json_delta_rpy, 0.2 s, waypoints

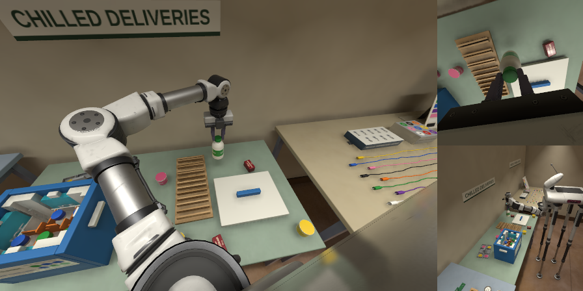R 701 -220 235, 0 1 -100, -22 -98 -1, 30. Base. Camera 246 -32 659, 66 -28 -70, -39 -92 0

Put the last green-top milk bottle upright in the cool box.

{"arm": {"position": {"x": -4.2, "y": 64.7, "z": 20.0}, "rotation": {"roll": 0.2, "pitch": 0.2, "yaw": 0.0}, "grip": 0.20}, "base": {"forward": -0.1, "left": 0.2, "turn_left": 0.0}}
